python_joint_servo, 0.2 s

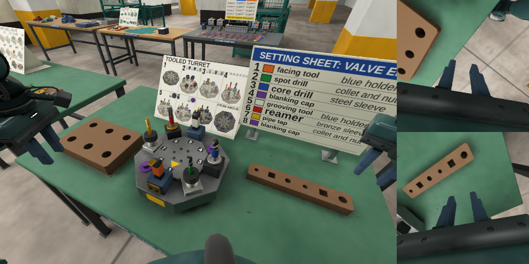R joints 113 77 -102 120 100 -96 81, 366 -334 207, 0 1 -100, -62 -79 -1, 29. L joints 114 83 -99 120 -81 101 -48, 349 373 215, 0 0 -100, -100 -9 0, 29. Torso joints 389. Base. Head 6 40. Camera 114 8 506, 76 7 -64, 10 -100 0
right.servo_j([1.980, 1.336, -1.779, 2.093, 1.751, -1.680, 1.421])
right.gripper.move(0.029)
left.servo_j([1.981, 1.449, -1.735, 2.089, -1.407, 1.763, -0.834])
left.gripper.move(0.029)
torso.move(0.389)
base.move(0.000, 0.000, 0.000)
head.move(0.098, 0.701)

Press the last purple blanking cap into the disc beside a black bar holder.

right.servo_j([1.987, 1.425, -1.762, 2.090, 1.742, -1.731, 1.300])
left.servo_j([1.981, 1.449, -1.736, 2.088, -1.408, 1.763, -0.835])
head.move(0.095, 0.701)
